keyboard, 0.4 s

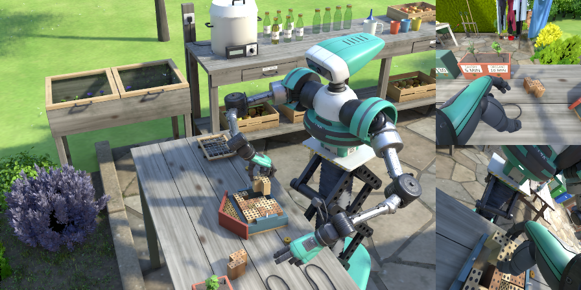R 135 1111 1569, -1 100 -1, 97 1 25, 54, tips 16 10 124, 24 80 125, 6 79 125, -10 43 56, -22 41 51. L 189 1117 1139, -34 81 47, 81 1 58, 73, tips 15 -2 124, 24 -90 125, 6 -91 125, -10 -40 66, -21 -39 60. Base. Camera 1263, -2 52 86, 100 4 0

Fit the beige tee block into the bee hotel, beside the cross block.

R> d7 f11 w1 q3 x15 thumb -1 1 -1
